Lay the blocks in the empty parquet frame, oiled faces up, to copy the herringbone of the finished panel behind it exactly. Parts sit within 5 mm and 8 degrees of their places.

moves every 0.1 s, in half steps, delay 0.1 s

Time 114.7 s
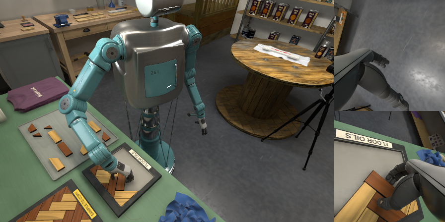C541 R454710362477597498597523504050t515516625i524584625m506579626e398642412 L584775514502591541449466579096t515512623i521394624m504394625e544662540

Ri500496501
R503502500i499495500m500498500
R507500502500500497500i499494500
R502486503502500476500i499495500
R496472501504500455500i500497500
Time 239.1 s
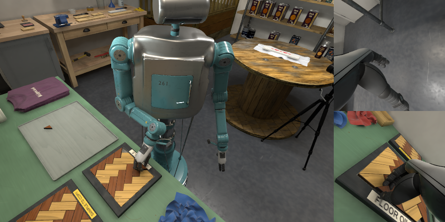C541 R480709378497600496434495425014t515532625i524560625m506563625e449666454 L609775434522591535495466594096t515512623i521394624m504394625e588662477

hold
hold
R500502500501500502500t500503499i500498499m500499500
Rt500501500i500500501m500499500
Rt500499500i500501500m500501500
Rt500498500i500502500m500502500
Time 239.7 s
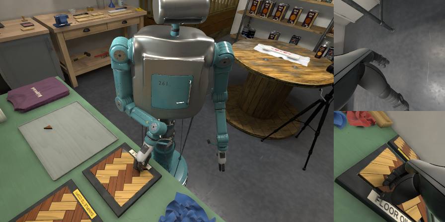C541 R480709378495600495434493425016t515531625i524560626m506563625e449666454 L609775434522591535495466594096t515512623i521394624m504394625e588662477

R500502500500500500500t500498500i500503500m500503500
Rt500497500i500504500m500503500
Rt501492500i500509500m500506500
hold
Rt501492499i500504500m500502500
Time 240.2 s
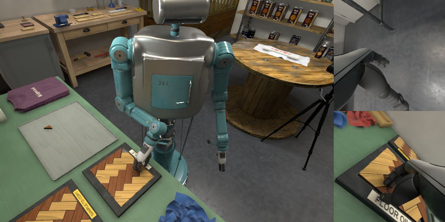C541 R480709378495600495434493425023t515529625i524566626m506568625e449666454 L609775434522591535495466594096t515512623i521394624m504394625e588662477

Rm500499500
R500494500503500498500i500499500
R499482498508500494500
R499478498510500493500t500502501
R499486498t500503501
